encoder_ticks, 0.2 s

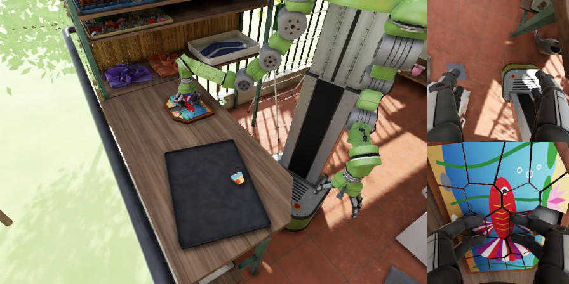R joints 56 22 4 84 124 142 91, 344 -587 18, 0 0 -100, 93 -37 0, 42, tips 18 -30 130, 18 28 131, -18 30 131, -18 -29 131. L joints 16 -26 53 86 60 -148 134, 396 290 39, 0 0 -100, 0 -100 0, 126, tips 18 74 147, 18 -74 147, -18 -74 147, -18 74 147. Torso joints 684. Base. Camera 1077 291 872, -51 -48 -72, -68 73 -1
2683,2298,2097,3002,3463,3663,3079,42,18,-30,130,18,28,131,-18,30,131,-18,-29,131,2235,1749,2650,3030,2736,359,3573,126,18,74,147,18,-74,147,-18,-74,147,-18,74,147,684,0,0,2048

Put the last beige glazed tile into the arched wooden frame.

2683,2297,2099,3003,3459,3669,3074,43,18,-30,130,18,28,131,-18,30,131,-18,-29,131,2235,1749,2650,3030,2736,359,3573,126,18,74,147,18,-74,147,-18,-74,147,-18,74,147,684,0,0,2048
